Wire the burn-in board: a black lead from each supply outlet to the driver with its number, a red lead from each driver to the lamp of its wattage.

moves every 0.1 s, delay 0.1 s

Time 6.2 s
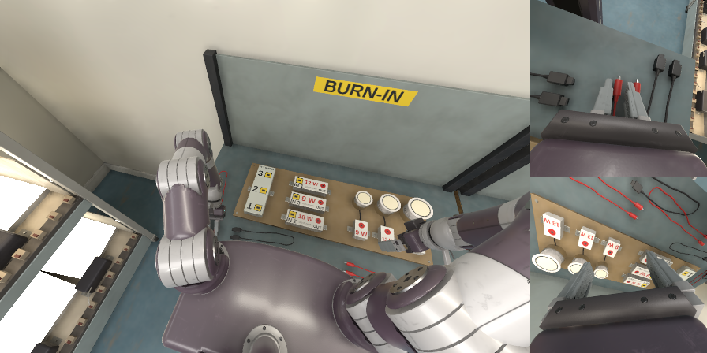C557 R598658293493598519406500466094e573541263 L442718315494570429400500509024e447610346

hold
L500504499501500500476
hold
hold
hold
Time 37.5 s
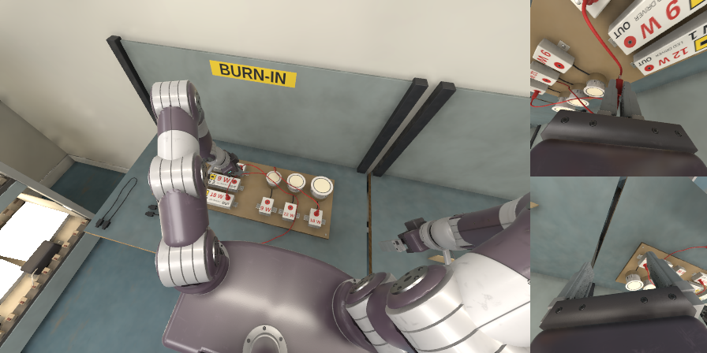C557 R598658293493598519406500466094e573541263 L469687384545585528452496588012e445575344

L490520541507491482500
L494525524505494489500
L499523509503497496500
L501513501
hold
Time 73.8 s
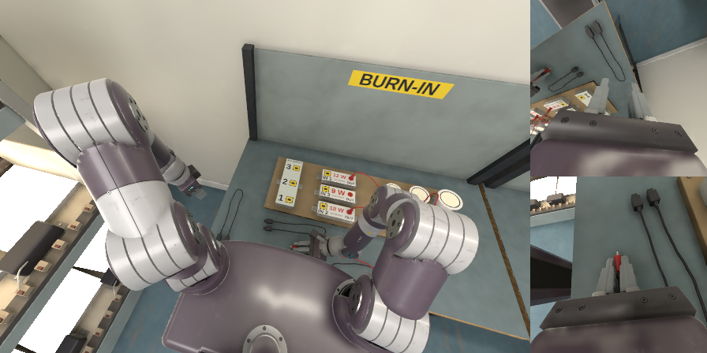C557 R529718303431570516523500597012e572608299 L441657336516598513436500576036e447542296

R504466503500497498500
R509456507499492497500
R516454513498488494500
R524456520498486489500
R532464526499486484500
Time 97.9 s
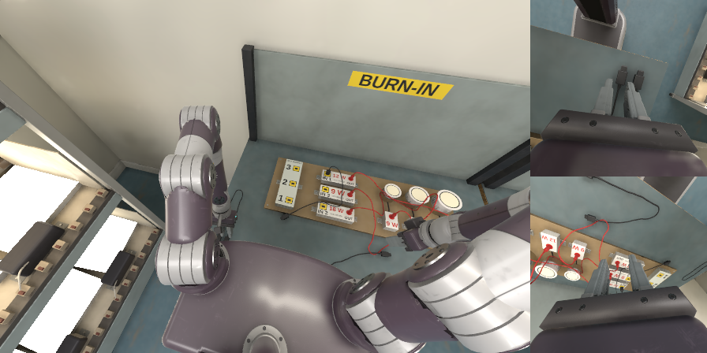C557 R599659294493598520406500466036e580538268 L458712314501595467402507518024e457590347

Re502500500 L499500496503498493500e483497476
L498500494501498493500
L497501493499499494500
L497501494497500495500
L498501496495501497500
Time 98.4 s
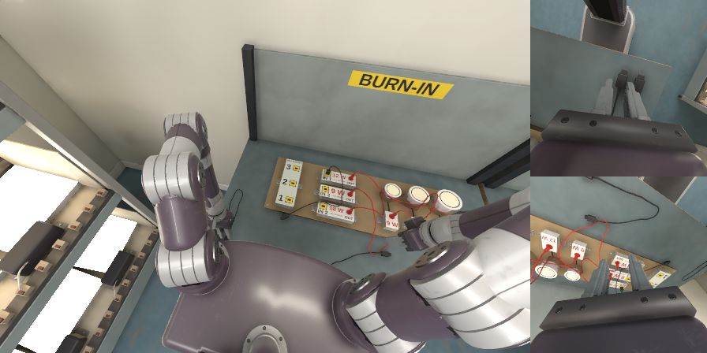C557 R599658294493598520406500466036e581538268 L457712313512594468403518516024e448590341

L499501497493502499500
L499502496492502500500
L499502495490503502500
L499502495488504504500
L498502497487504508500
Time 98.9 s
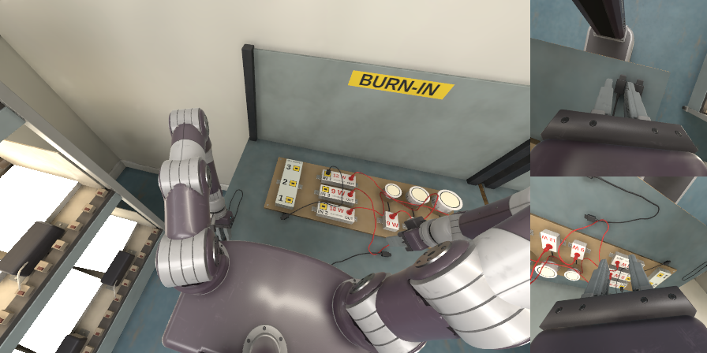C557 R599658294493598520406500466036e581538268 L457713310509587451403520517024e450595350

L498503500486505511500
L499503501486506512500
L500504502488506512500
L500506501492505511500
L500507500496504508500
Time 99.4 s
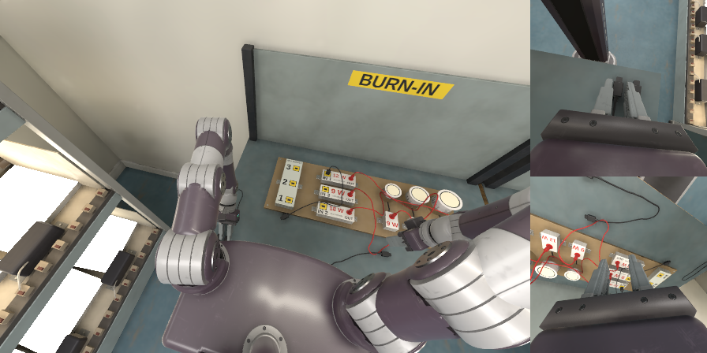C557 R598659294493598519406500466036e580538268 L456716311486572433403503524024e464605352

L500506499498502504500
L500506499
hold
hold
L500501499501500500476
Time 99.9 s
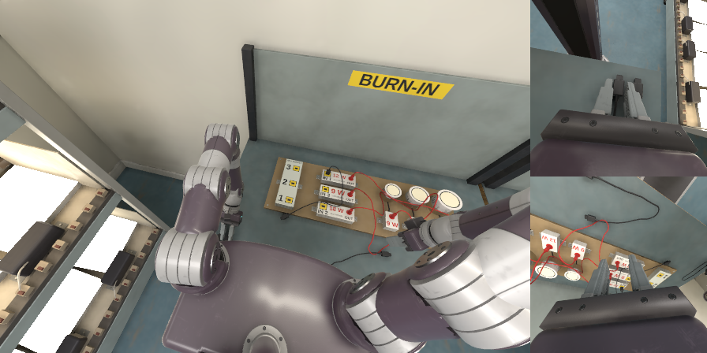C557 R598659294493598520406500466036e581538268 L456718311482570431403500526024e467608352

hold
hold
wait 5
L499498500
L500486500501501500500
L503471502502502500500
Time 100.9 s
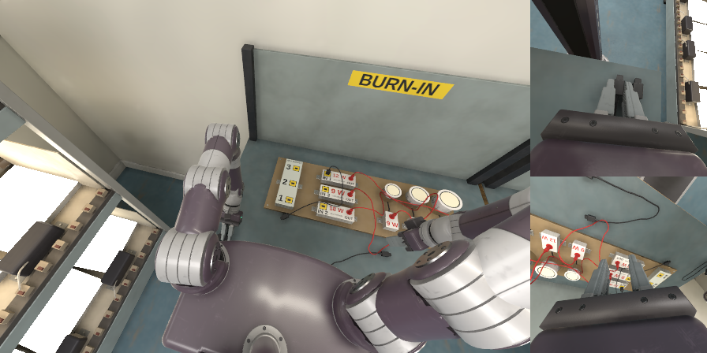C557 R598659294493598520406500466036e581538268 L456717311481571432403500526018e468605351

L509460510509502499500
L517455519517502498500
L526458529521504496500
L533464537522506494500
L539474542522507492500
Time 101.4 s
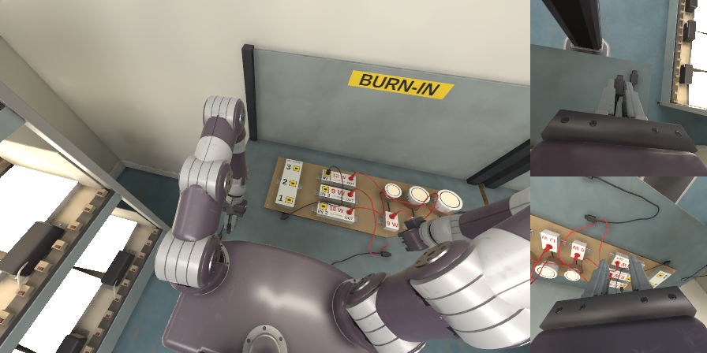C557 R598659294493598519406500466036e581538268 L464698320480585451405496531018e475580345

L544482547522506490500
L546488549521504488500
L547492549521503487500
L547496550522503487500
L548497550523502488500
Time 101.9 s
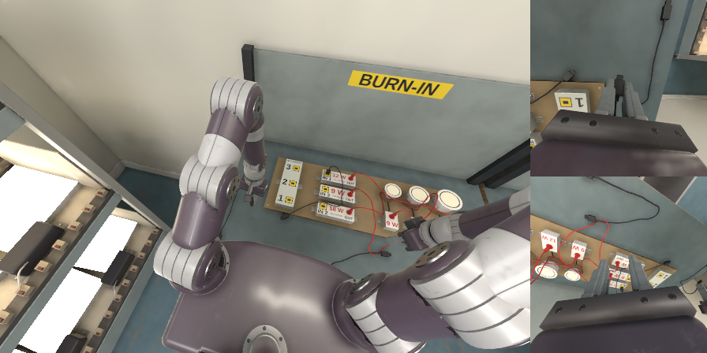C557 R598659294493598519406500466036e580538268 L490689347497600495408499539018e486564334

L547497549522501488500
L548497549522500487500
L548497549522499487500
L549497549522498486500
L546497548522496489500
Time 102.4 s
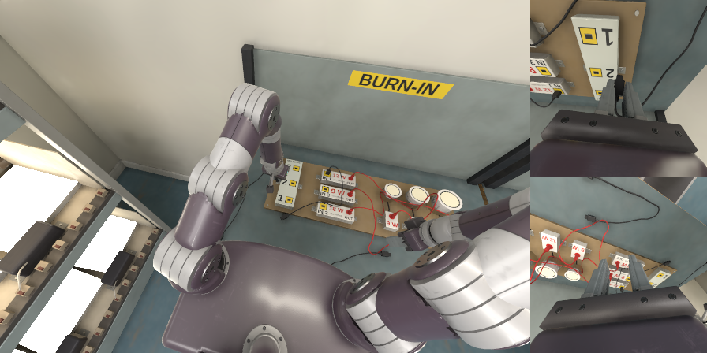C557 R598659294493598520406500466036e580538268 L516688375518592534408503540018e495571334

L542499547522493492500
L532509538521491496500
L522520527519490498500
L511524515512493499500
L503523506
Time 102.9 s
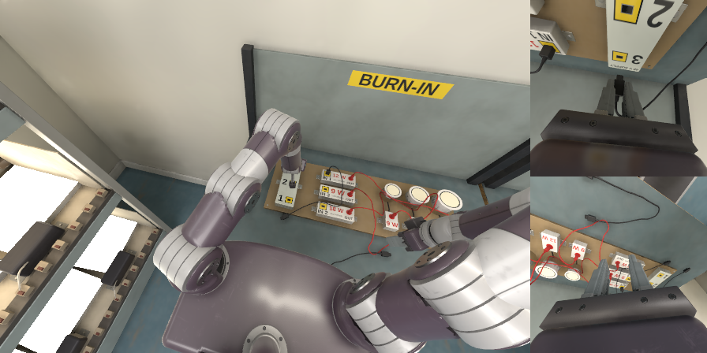C557 R598659294493598520406500466036e580538268 L534692394520574565404501529018e505586334

L499514501
L498504499501500500500
hold
L499500499
hold
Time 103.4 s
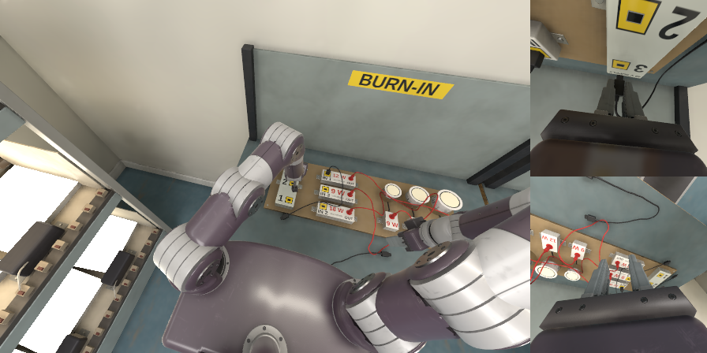C557 R598659294493598520406500466036e580538268 L535699396518571568404500526018e508594334

hold
hold
hold
hold
hold
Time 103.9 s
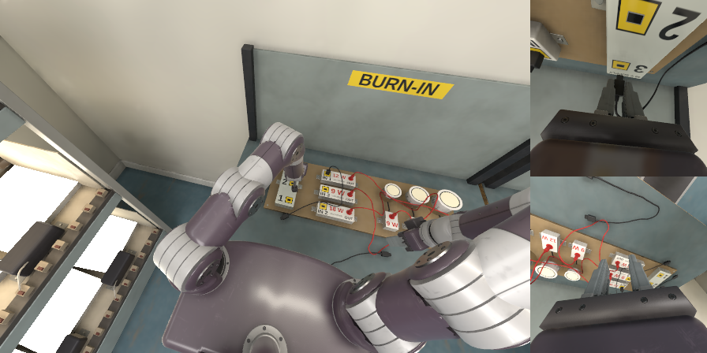C557 R598659294493598520406500466036e580538268 L535699396518571568404500526018e507594334

hold
L500504499
L500509499
L500509499
L499508499
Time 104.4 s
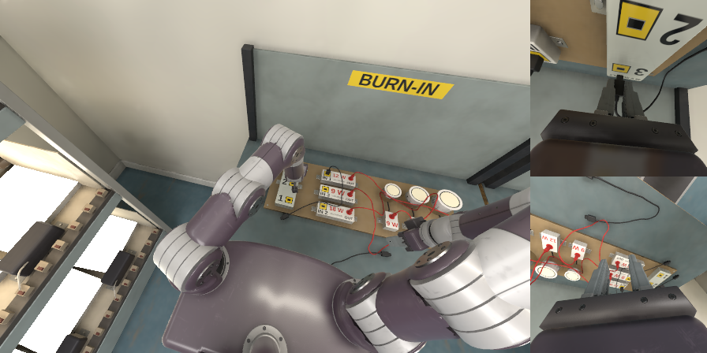C557 R598659294493598520406500466036e580538268 L535702396518571568404500526018e508597334

L499508499
L498507499
L498504499
hold
hold
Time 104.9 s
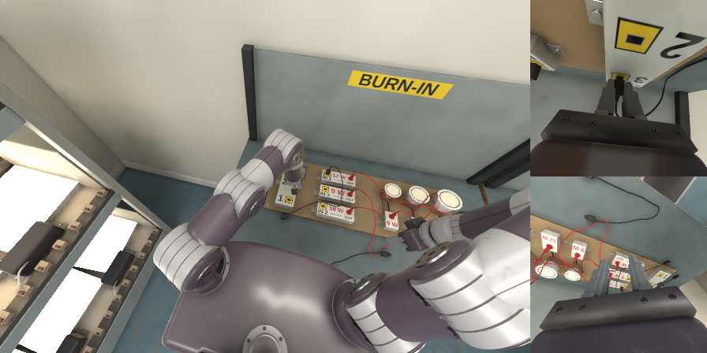C557 R598659294493598520406500466036e580538268 L536704396519570569404500526018e508600335

L498506498
L498509498
L498511498
L497514497498500500500
hold
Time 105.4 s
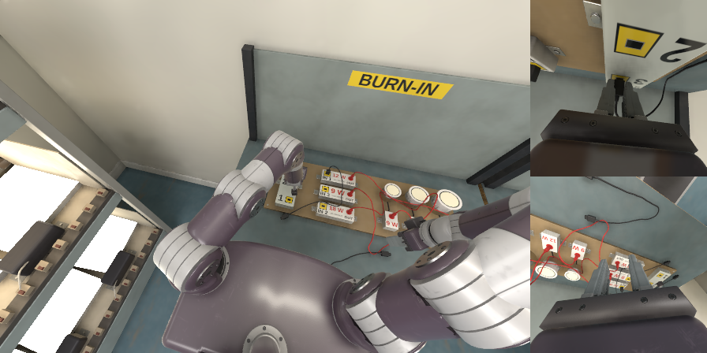C557 R599659295493598520406500466036e581538269 L536706397519569570403500526018e509603336

hold
hold
L497507498
L498503499
L498500499
L499497500
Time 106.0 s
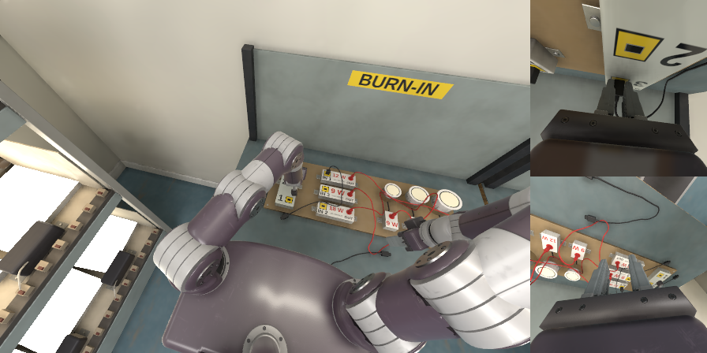C557 R598659294493598520406500466036e580538268 L536706396519570569404500526018e508602335

hold
hold
L499497499500500500514
hold
hold
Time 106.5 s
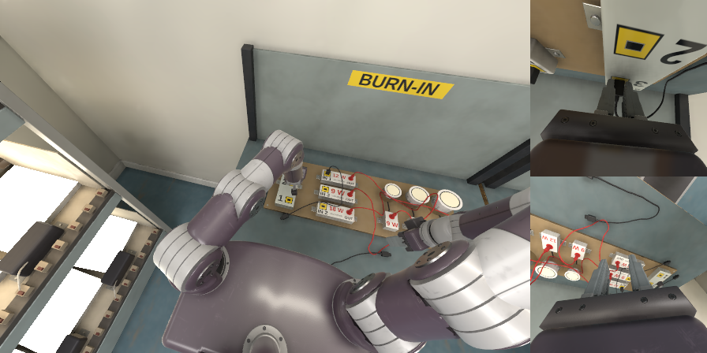C557 R598658294493598520406500466036e580537268 L536706396518571568404500526032e508601334

hold
hold
hold
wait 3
Re501500501 Le496503495
L499499500
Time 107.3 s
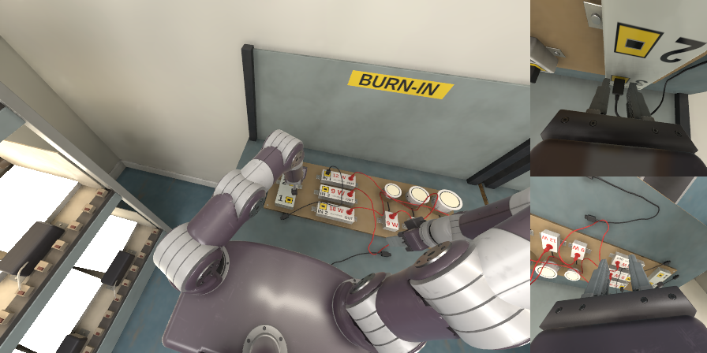C557 R598658294493598520406500466036e580537268 L536706396518571568404500526032e508601334

Re501500501 Le494505493
Le493506491
Re501501500 L498499499e493506491
Le493507491
Re501500500 Le493507490
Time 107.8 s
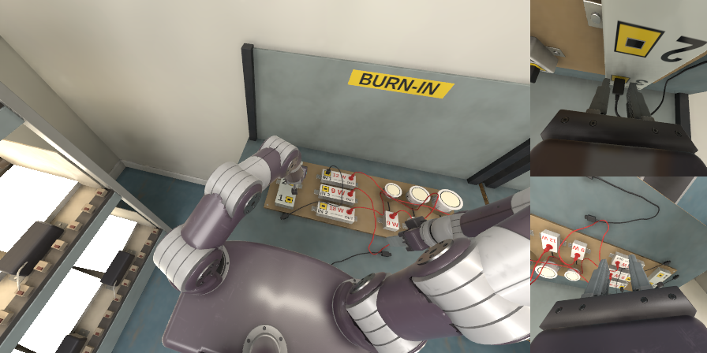C557 R598658294493598520406500466036e580537268 L536705396518571568404500526032e504604329

Le493508490
Re501500500 Le492509490
L497493495
L494481488
L488471480499502500500
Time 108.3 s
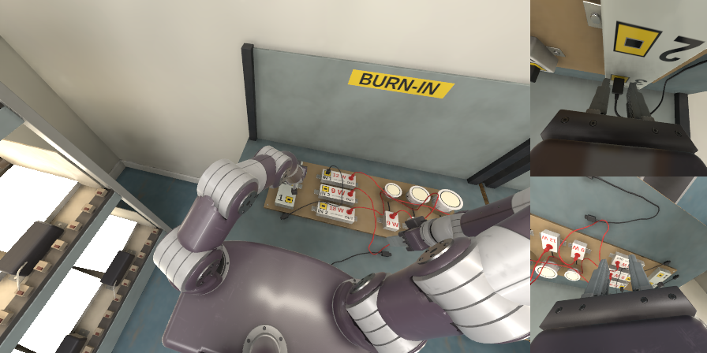C557 R598658294493598519406500466036e580537268 L535703394519571568404500526032e500602324

L480464472497504501500
L468465467493506503500
L456473464488506504500
L449482462485506505500
L445488460482505507500
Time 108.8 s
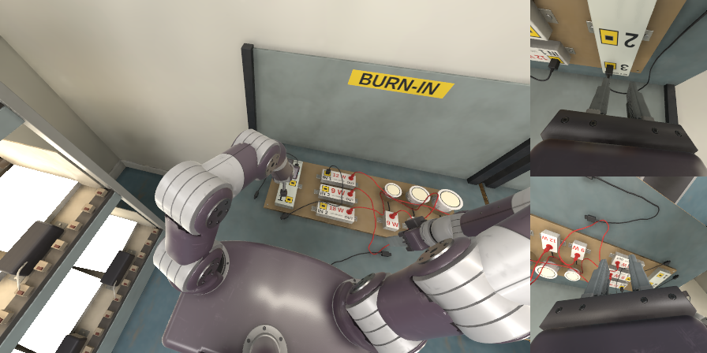C557 R598658294493598520406500466036e581537268 L519686378521580557406500535032e486578316

L444492459479504510500
L444493459476504511500
L447493460475504511500
L449494461475503511500
L451494463476502512500
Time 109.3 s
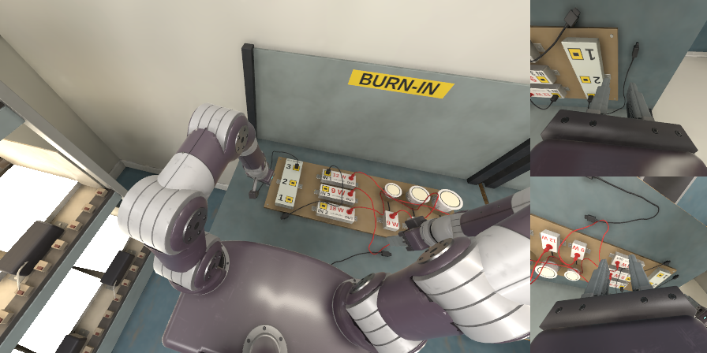C557 R598658294493598520406500466036e581537268 L491681357509598519410500544032e475560320

L454492466476501513500
L460491470479501512500
L469492475483500510500
L479494483487500507500
L489497492
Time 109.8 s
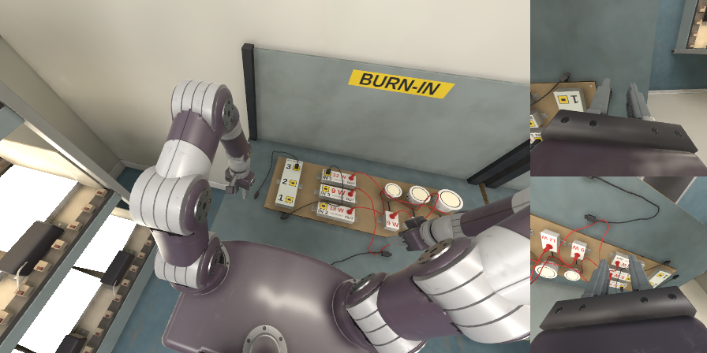C557 R599658294493598520406500466036e581537268 L471677341491598482411500545032e470558323

hold
hold
hold
hold
hold
B507497500
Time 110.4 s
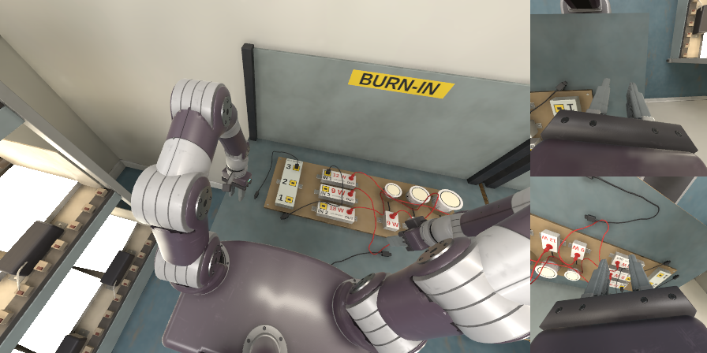C557 R598658294493598520406500466036e581537268 L470677340489597479411500545032e470558324

B521492500
B535487500
L504501505 B545483500
B550481500
B549482499
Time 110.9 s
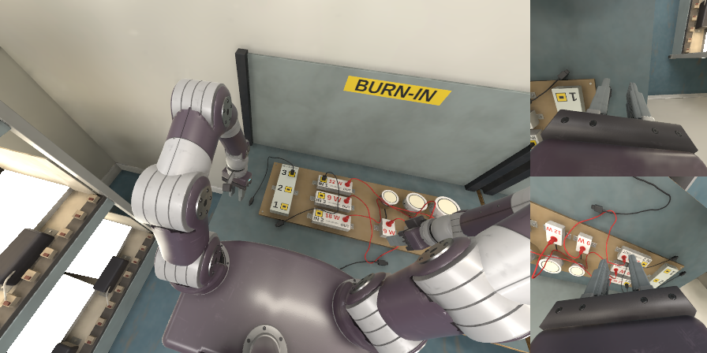C557 R599658295493598520406500466036e583537272 L470677341489597479411500545032e472558327

B541485499
B530489500
B516494500
hold
hold
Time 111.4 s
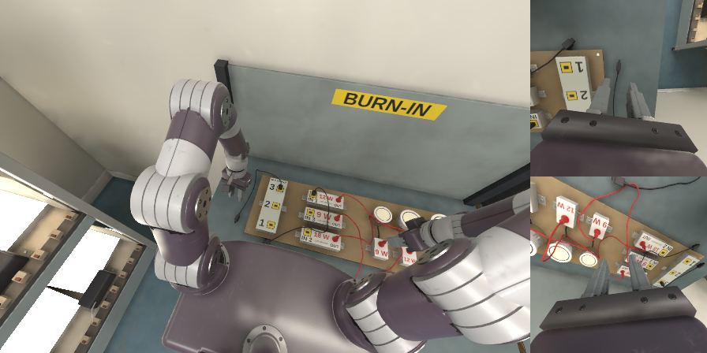C558 R598658293493598519406500466036e579536265 L469677339489597478411500545032e468558321

hold
hold
hold
hold
hold
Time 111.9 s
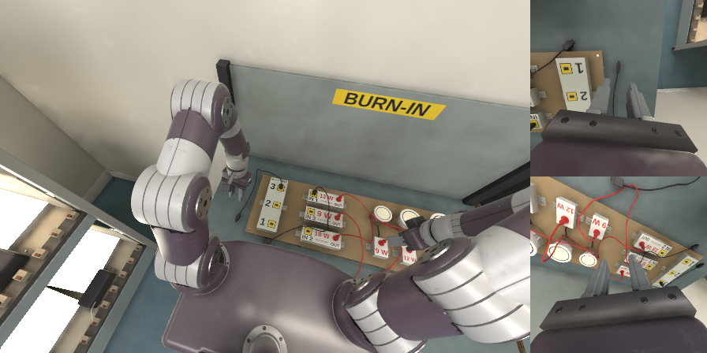C557 R598658294493598519406500466036e581537268 L470677340489597479411500545032e470558323

hold
hold
L499501499
L499511500500498500500
L498524500500497500500
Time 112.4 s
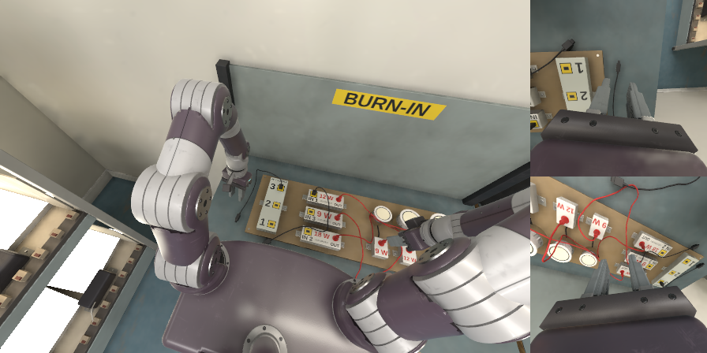C557 R599658294493598520406500466036e581537268 L470678341489597479411500545032e470560325

L497535500500495500500
L497541500500494500500
L497543499500494500500
L498541499501495500500
L499533498501496500500
